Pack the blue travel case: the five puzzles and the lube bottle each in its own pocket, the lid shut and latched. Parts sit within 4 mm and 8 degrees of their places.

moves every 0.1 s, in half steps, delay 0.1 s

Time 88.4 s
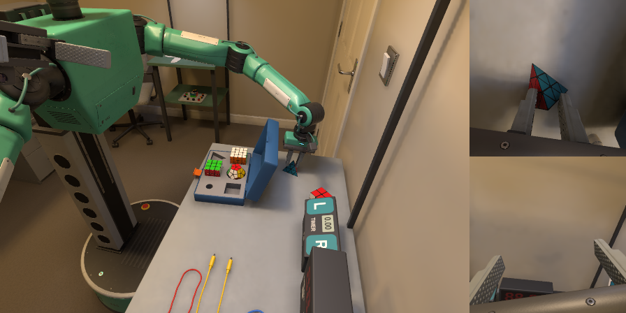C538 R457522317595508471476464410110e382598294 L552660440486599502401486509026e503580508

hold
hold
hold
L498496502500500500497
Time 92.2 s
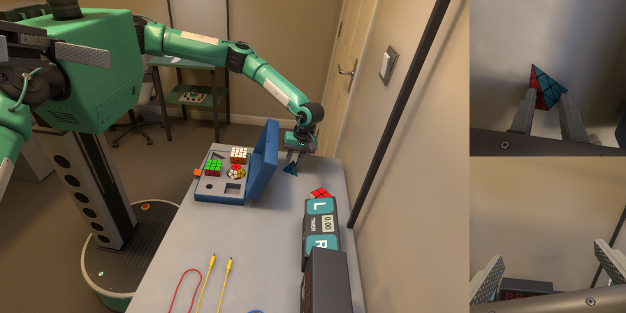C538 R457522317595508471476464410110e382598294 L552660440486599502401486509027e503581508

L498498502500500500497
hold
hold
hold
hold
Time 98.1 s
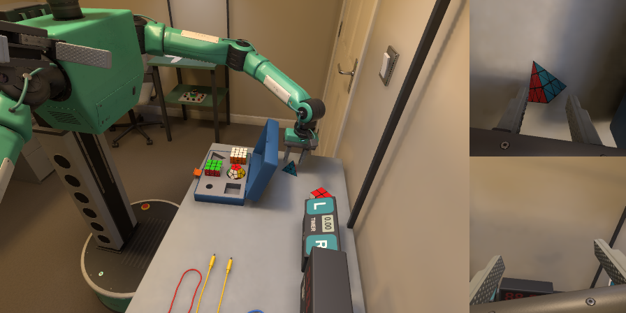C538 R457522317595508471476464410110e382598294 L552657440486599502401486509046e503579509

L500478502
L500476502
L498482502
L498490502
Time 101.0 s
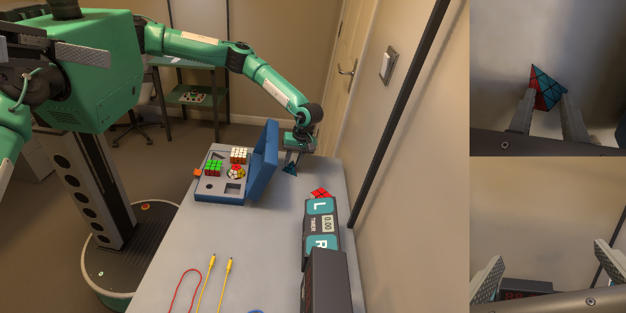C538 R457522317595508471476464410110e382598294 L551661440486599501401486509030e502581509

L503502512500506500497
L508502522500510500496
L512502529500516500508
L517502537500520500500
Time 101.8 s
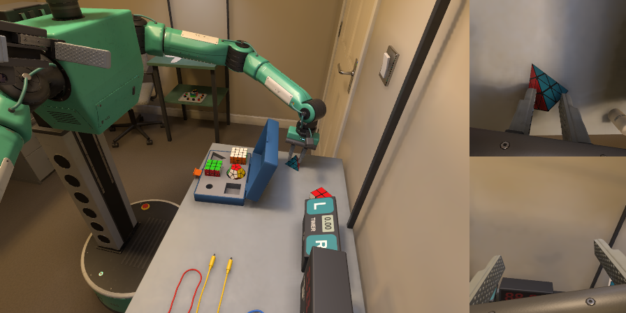C538 R457522317595508471476464410110e382598294 L556661449486599504405486529029e502580512

L519504545500526500500
L519504545502524500500
L519504545502524500500
L517504539500522500500
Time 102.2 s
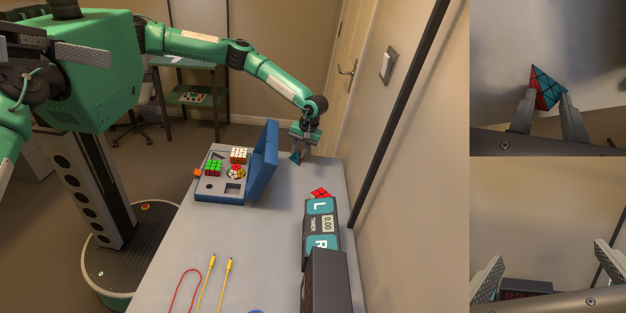C538 R457522317595508471475464410110e382598294 L560661456487599506412486545029e502580515

L515504535500518500500
L512506529500516498500
L510506523500512498500
L505506518500508500500
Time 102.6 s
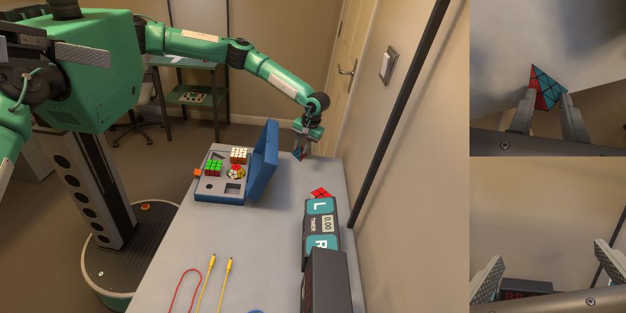C538 R457522317595508471476464410110e382598294 L564661464488599508420486558029e502580517

L503506514500506500500
hold
hold
hold
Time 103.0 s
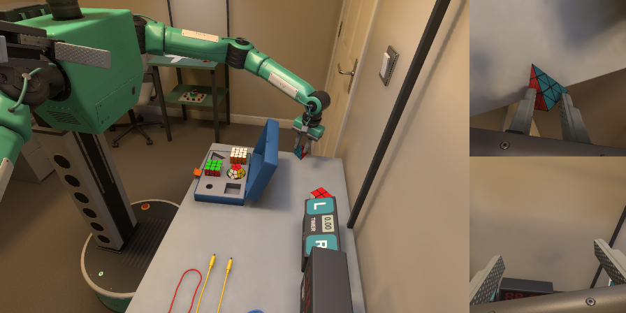C538 R457522317595508471476464410110e382598294 L565661466489599508423486562029e502579517

L501512510502498500540
L505518514500500500540
L502506506496506498533
L496484494492514497500
L495480492487522493500
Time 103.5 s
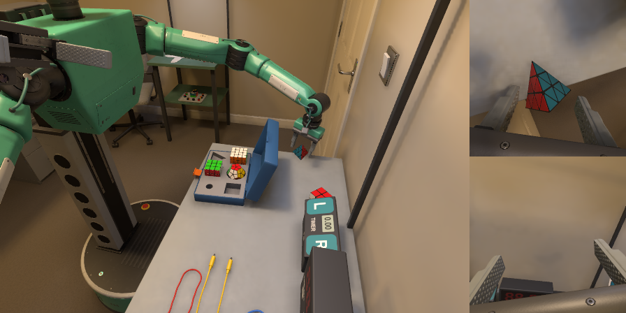C538 R458522317595508471476464410110e382598294 L566663467489599508423487563070e502581518

L498490500483528491500
L502496504483532491500
L502498504483532493500
L500498502483532493500
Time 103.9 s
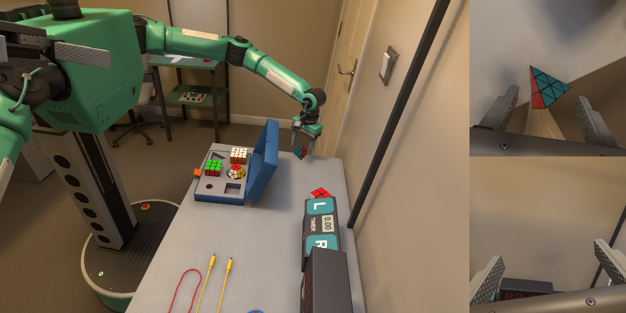C538 R457522317595508471476464410110e382598294 L566661466495600499437498578070e501580525

L500498502483532491500
L500500502483532489500
L500500502483532489500
L500502504483532491500
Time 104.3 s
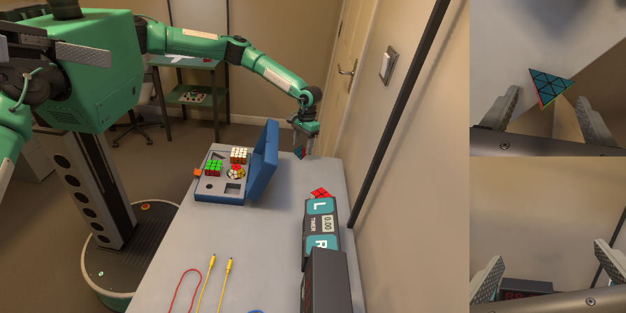C538 R457522317595508471476464410110e382598294 L566661466500599487458511590070e499581532

L500502502481532493500
L500502502481532493500
L498502500481532493500
L498500502481532493500
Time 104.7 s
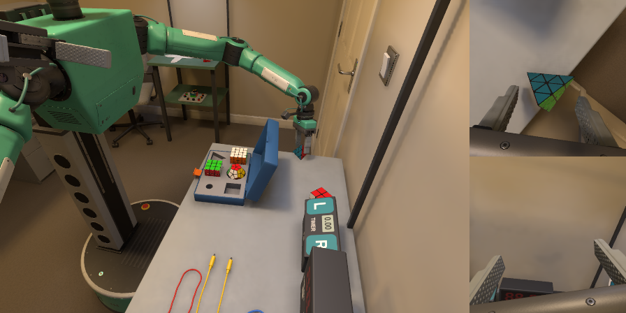C538 R457522317595508471476464410110e382598294 L567662466501597476478524595070e497584537

L496500502482530495500
L496500500482528497500
L496500500484526499496
L496500502488518499500
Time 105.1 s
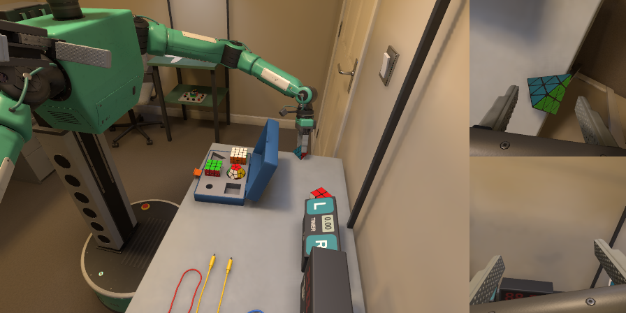C538 R457522318595508471476464410110e382598294 L566662466497592462504538592070e495588540

L496500500492512499500
L498498502
hold
hold
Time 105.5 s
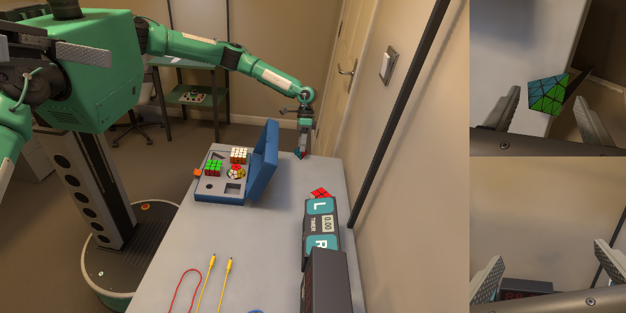C538 R457522317595508471476464410110e382598294 L566662466493590457513544589066e494590540

hold
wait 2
L498504498500500500496
L498508494
L495514492
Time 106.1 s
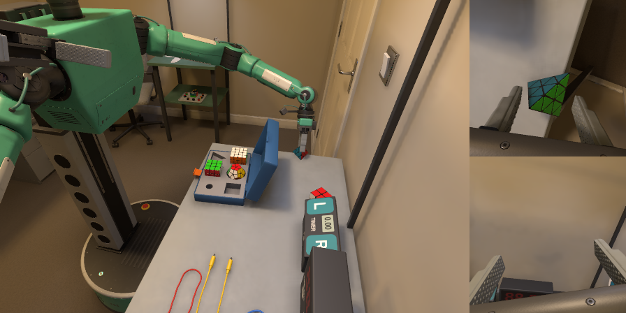C538 R457522318595508471476464410110e382598294 L566663466493590457513544589062e495590539

L495516490500498500500
L495512492
L498506496
hold
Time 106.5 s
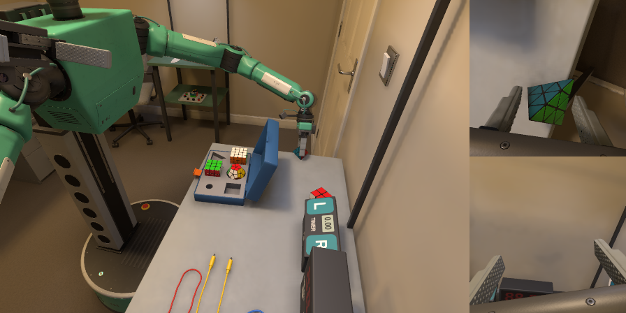C538 R457522317595508471476464410110e382598294 L566666464493590457512544589062e495591537

hold
L498498502500500500496
hold
hold
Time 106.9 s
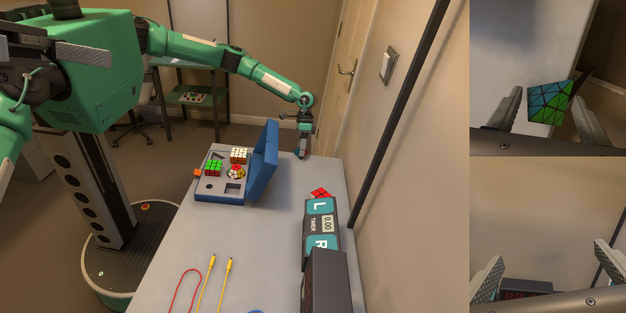C538 R457522317595508471476464410110e382598294 L566667464493590457512544589058e495592537

L498498500500500500496
hold
L498498500500500500496
hold
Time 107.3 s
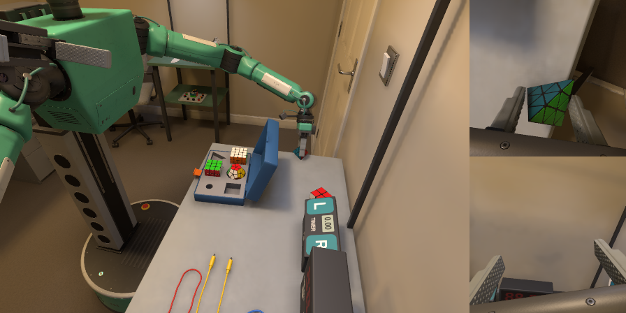C538 R457522317595508471476464410110e382598294 L566667464493590457512544589050e495592537

L498498502500500500496
hold
L498498502500500500496
hold
L498498500498500500496
hold
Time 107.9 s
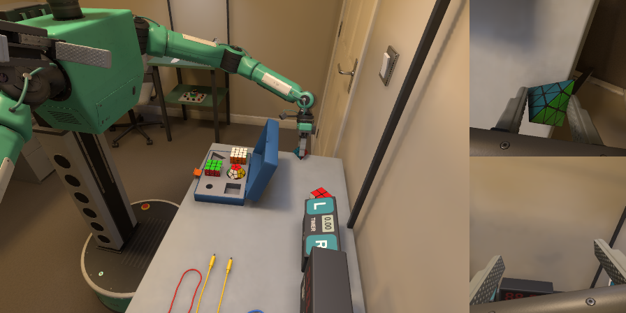C538 R457522317595508471476464410110e382598294 L566667464493590457512544589047e495592537

L498498502
hold
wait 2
L498486500
L498468498
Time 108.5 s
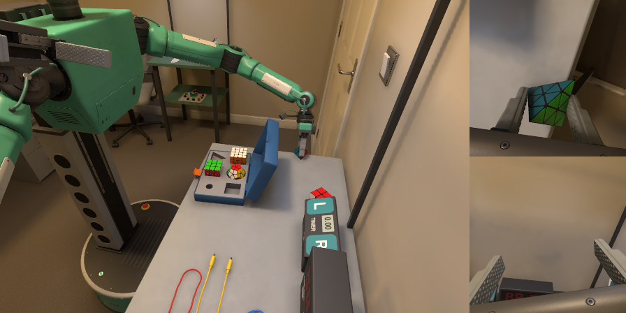C538 R457522317595508471476464410110e382598294 L566667464493590456512544589047e495592537

L496442494
L493420492e509458513
L491404491502498498500
L487396489502496500500
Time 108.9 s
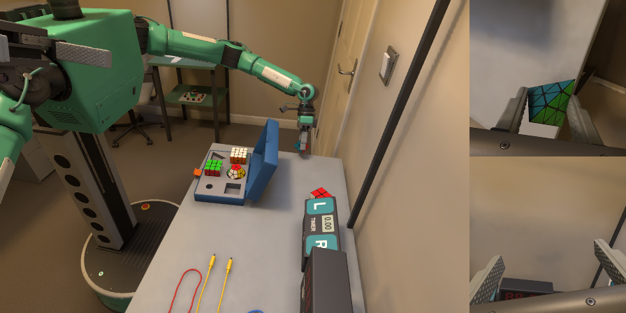C538 R457522317595508471476464410110e382598294 L565656462493590456512544589047e495586540

L481394489502494500500
L477396488502492500500
L469400488502488500500
L459406485502482500500
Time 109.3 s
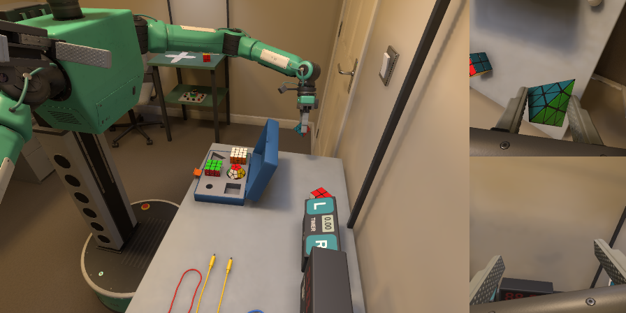C538 R457522317595508471476464410110e382598294 L562634460496591458508543590047e496575546

L443418486504476500500
L431434487508470499500
L425454489508466501500
L425470493508464503500e490470523
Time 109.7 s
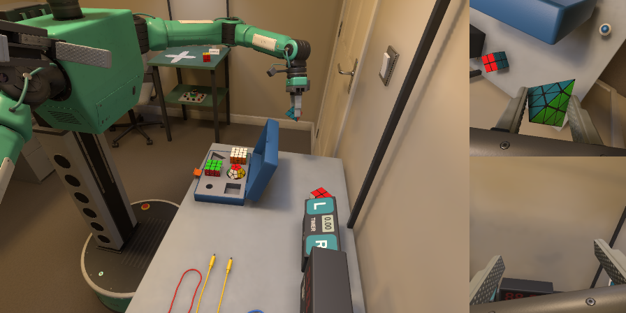C538 R457522317595508471476464410110e382598294 L553618457503592460495540592047e494566553

L428480497508464503500e491470519
L432482499508466503500
L434488501506466504500
L436490505506464506500
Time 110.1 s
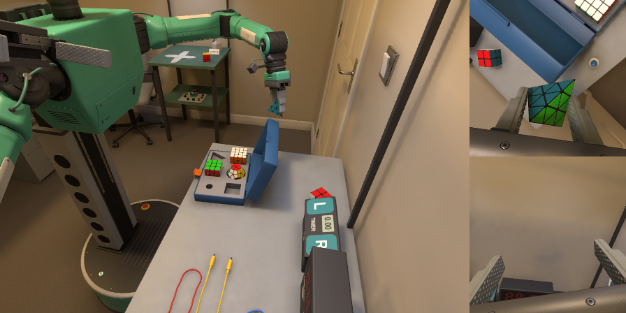C538 R457522318595508471476464410110e382598294 L535611455512594469468533589047e492560557

L440492508506464506500
L443496510506464506500
L445500510507464508500
L446502508507464508500
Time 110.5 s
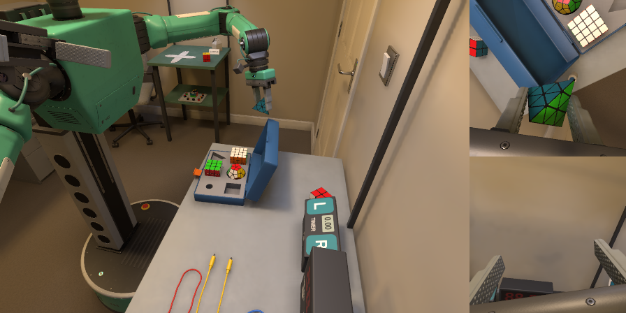C538 R457522317595508471476464410110e382598294 L523610456516596477444528578047e491558558

L446504506507466508500
L442506502507466508500
L439510494505464508500
L439514488505464508500
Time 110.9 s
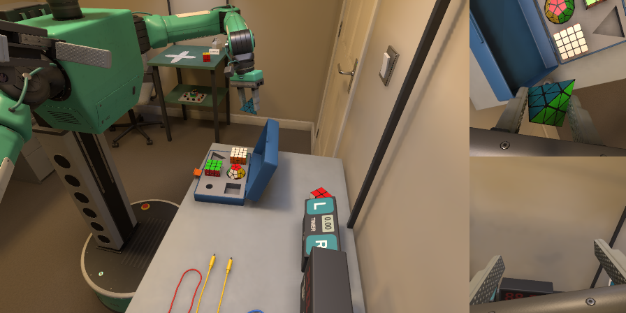C538 R457522317595508471476464410110e382598294 L511611457516598486425521562047e492557556

L437516485505464508500e519500462
L434520481505464508500e519500459
L432532477503464508500
L432546477503466508500
